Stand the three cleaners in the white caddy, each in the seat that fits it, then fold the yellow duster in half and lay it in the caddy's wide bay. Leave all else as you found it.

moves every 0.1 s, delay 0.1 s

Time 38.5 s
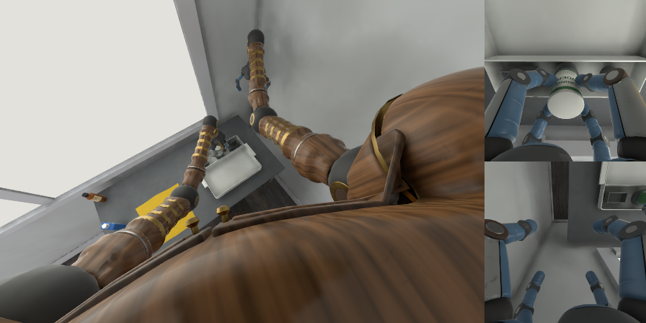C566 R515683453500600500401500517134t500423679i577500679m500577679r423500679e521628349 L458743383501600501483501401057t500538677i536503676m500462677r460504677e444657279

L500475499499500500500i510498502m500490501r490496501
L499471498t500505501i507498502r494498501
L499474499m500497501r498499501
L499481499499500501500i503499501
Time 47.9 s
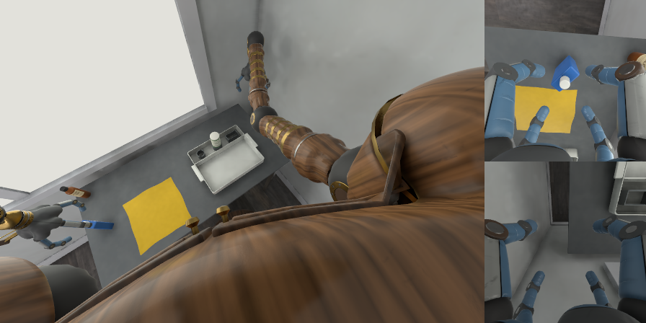C566 R516685454500600500401500517134t500423679i577500679m500577679r423500679e523628351 L313692261501600500401501510103t500561679i561500679m500438679r438500679e350595166

hold
hold
hold
hold
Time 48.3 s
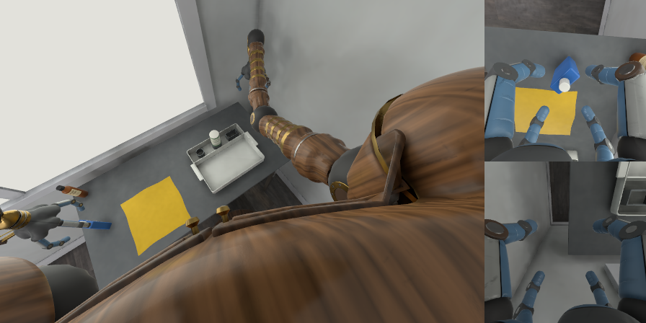C566 R516683454500600500401500517134t500423679i577500679m500577679r423500679e523628351 L313691261501600500401501510103t500561679i561500679m500438679r438500679e350595166

hold
L502507500t500496500i495500500m500505500r505500500
L502515500e495499507
L502520499499501501500t500495500i495500500m500505500r505500500e490491510
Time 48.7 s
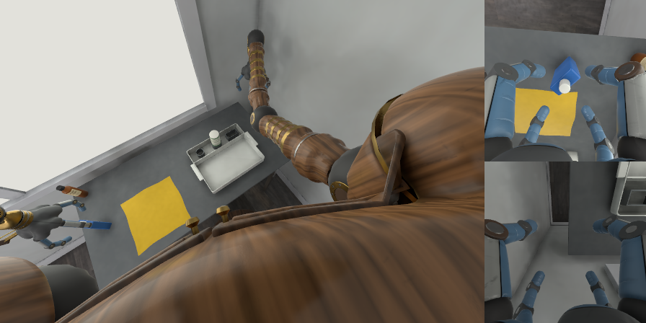C566 R516683454500600500401500517134t500423679i577500679m500577679r423500679e522628351 L313693261501600500401501510099t500559679i559500679m500440679r440500679e350595166

L502523499t500495500i495500500m500505500r505500500e489490512
L502525499i496500500m500505500r505500500e491493511
L502523499t500493499i489500498m500511498r511500498e495501510
L501517499t500499500i498500500m500502500r502500500e499507506
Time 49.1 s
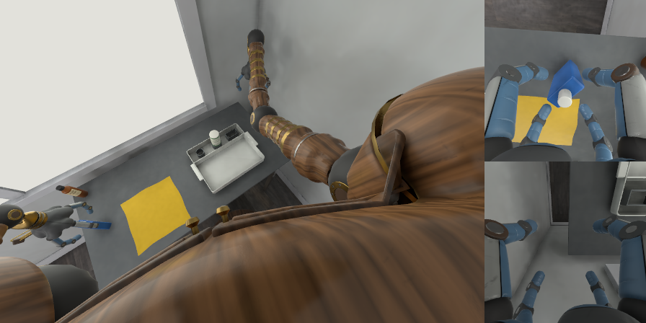C566 R516683454500600500401500517134t500423679i577500679m500577679r423500679e523628351 L314704260500600499401500511088t500554679i554500679m500447679r446500679e346592170

L501510499e500507504
L502505499e499504504
hold
hold
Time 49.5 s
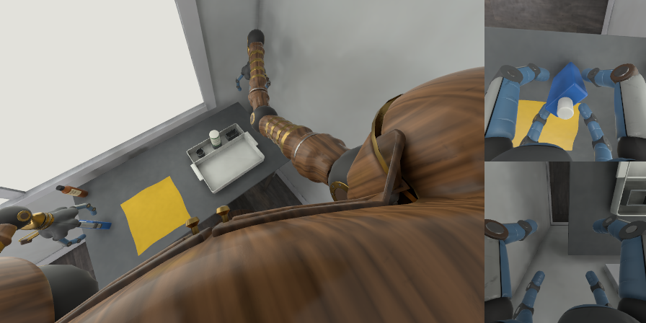C566 R516683454500600500401500517134t500423679i577500679m500577679r423500679e523628351 L314708260500600499401500511085t500553679i552500679m500448679r448500679e346594171

Lt500498500i497500500m500502500r503500500
Lt500492500i492500500m500508500r509500500
Lt500489500i488500500m500512500r512500500
Lt500489500i488500500m500512500r512500500
Lt500489500i488500500m500499500r513500500
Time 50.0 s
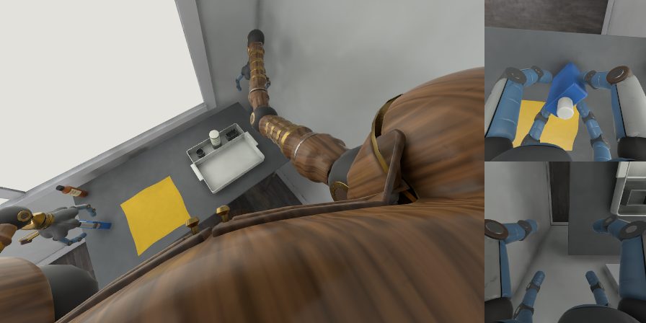C566 R516683454500600500401500517134t500423679i577500679m500577679r423500679e523628351 L314708260500600499401500511071t500545679i543500679m500455679r457500679e346594171

Lt500501500i488500500m500499499r513500500
Li488500500r513500500
Li487500500r513500500
Lt500492498i494500497m500508498r507500497
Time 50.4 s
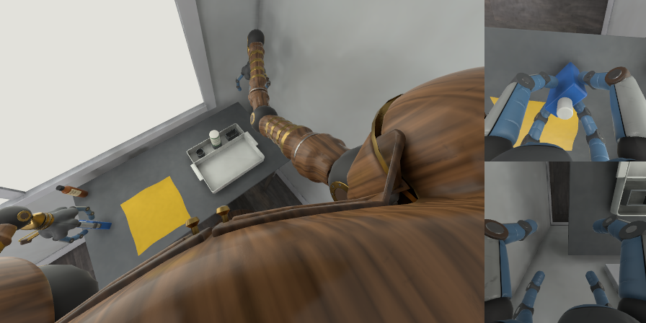C566 R516683454500600500401500517134t500423679i577500679m500577679r423500679e523628351 L314708260500600499401500511073t500545679i530500679m500453679r471500680e346594171

Lt500480493i482500488m500524491r519500488
Lt500471487i471500478m500538482r531500477
Lt500469485i468500477m500542478r534500475
Li469500479m500541479r532500477
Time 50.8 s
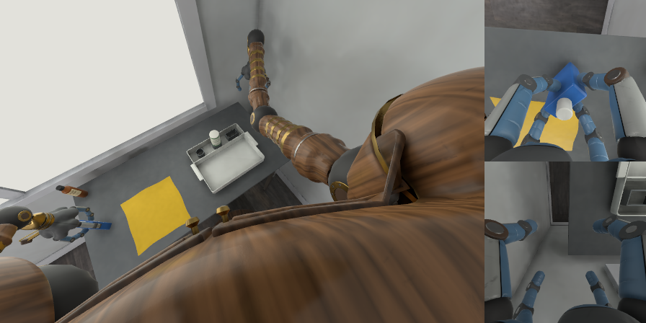C566 R516683454500600500401500517134t500423679i577500679m500577679r423500679e523628351 L314709260500600499401500511067t500542678i524500676m500455678r477500677e346594171

Li470500480
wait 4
L502497500
L503497500
L502497500
Li471500481m499542479r531501479
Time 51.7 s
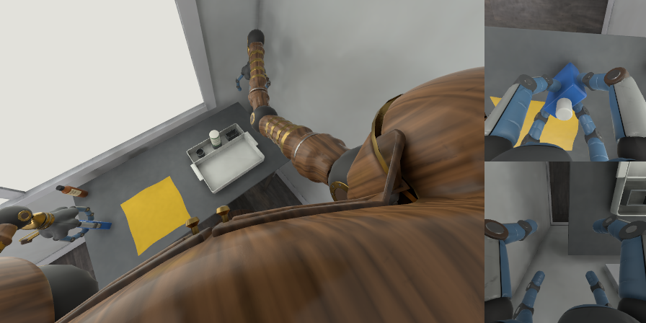C566 R516683454500600500401500517134t500423679i577500679m500577679r423500679e523628351 L314708261500600499401500511067t500541678i524500676m501455678r477500677e346594171

hold
L502497500
L502490500
L501480499
L501469499
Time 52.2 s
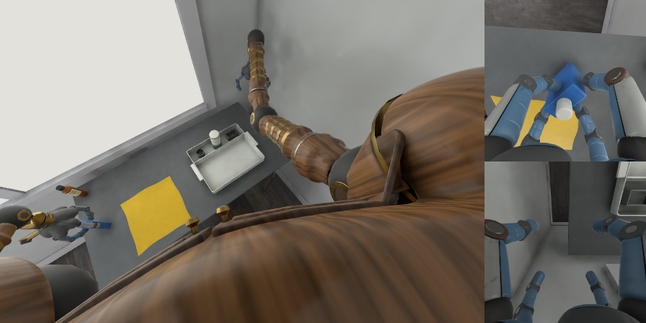C566 R516683454500600500401500517134t500423679i577500679m500577679r423500679e523628351 L314707261500600499401500511067t500541678i524500676m500455678r477500677e346593171

L502460499
L502452499500499500500
L502448499500498500500t500470485i472499482r530500479
L502447500500497500500e496471497
